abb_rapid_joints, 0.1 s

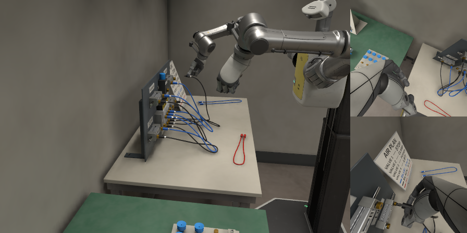R joints 94 63 -90 91 -104 79 -20, 705 -258 288, 52 31 -80, -7 -92 -40, 0, tips 18 39 121, 19 61 122, 7 49 67, -11 47 60. L joints 45 117 -45 87 -46 80 -133, 459 503 463, -12 -74 -66, -60 -48 64, 12, tips 16 -31 122, 18 -71 124, 7 -47 80, -11 -43 71. Torso joints 743. Base. Camera 471 1555 759, 16 -91 -37, -99 -17 0
T_ROB_R: MoveAbsJ [94.3,62.5,-90.4,91.3,-104.1,79.0,-19.7], vmax, fine, tool0;
T_ROB_R: g_MoveTo 0.0;
T_ROB_R: Set_thumb [17.9,38.9,121.1];
T_ROB_R: Set_index [19.3,61.4,122.4];
T_ROB_R: Set_middle [6.8,48.7,67.4];
T_ROB_R: Set_ring [-10.9,46.8,60.1];
T_ROB_L: MoveAbsJ [45.0,116.7,-45.5,87.3,-46.4,80.4,-132.7], vmax, fine, tool0;
T_ROB_L: g_MoveTo 11.6;
T_ROB_L: Set_thumb [16.4,-30.8,122.2];
T_ROB_L: Set_index [17.7,-70.6,123.8];
T_ROB_L: Set_middle [6.6,-46.6,79.8];
T_ROB_L: Set_ring [-10.7,-43.4,71.2];
Set_torso [742.6];
Set_base [0.0,0.0,0.0];

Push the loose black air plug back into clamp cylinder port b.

T_ROB_R: MoveAbsJ [92.6,61.0,-89.5,86.6,-103.7,75.0,-25.6], vmax, fine, tool0;
T_ROB_R: Set_thumb [20.8,65.9,108.2];
T_ROB_R: Set_index [24.5,36.4,106.1];
T_ROB_R: Set_middle [6.8,48.7,67.5];
T_ROB_R: Set_ring [-10.9,46.8,60.2];
T_ROB_L: MoveAbsJ [45.0,116.7,-45.5,87.3,-46.3,80.3,-132.8], vmax, fine, tool0;
T_ROB_L: g_MoveTo 11.8;
T_ROB_L: Set_thumb [16.7,-30.8,122.3];
T_ROB_L: Set_index [17.5,-70.2,123.7];
T_ROB_L: Set_middle [6.2,-47.1,79.4];
T_ROB_L: Set_ring [-10.7,-43.4,71.3];
Set_base [0.1,0.2,0.0];
